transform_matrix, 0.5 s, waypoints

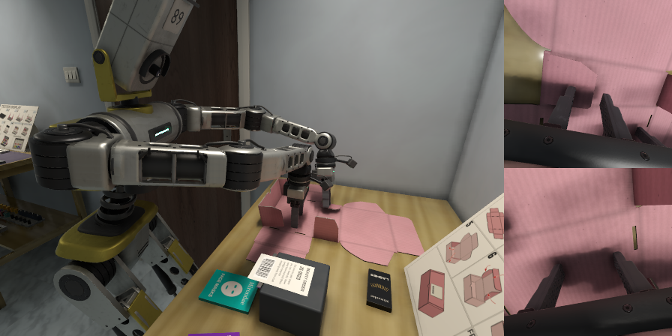R 468 115 15, 1 0 -100, -24 -97 0, 70. L 570 193 32, 6 -33 -94, -27 -91 30, 36. Base. Camera 411 -591 436, -12 93 -34, 99 12 -1
right matrix: 0.970 -0.244 0.005 0.468 -0.244 -0.970 -0.001 0.115 0.005 0.000 -1.000 0.015; gripper: 0.070
left matrix: 0.960 -0.273 0.059 0.570 -0.240 -0.914 -0.327 0.193 0.143 0.300 -0.943 0.032; gripper: 0.036
base: 0.000 0.000 0.000

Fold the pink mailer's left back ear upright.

right matrix: 0.970 -0.243 0.001 0.468 -0.243 -0.970 0.001 0.115 0.001 -0.001 -1.000 -0.001
left matrix: 0.961 -0.272 0.057 0.570 -0.240 -0.914 -0.327 0.191 0.141 0.301 -0.943 0.022; gripper: 0.033
base: -0.001 0.000 0.000
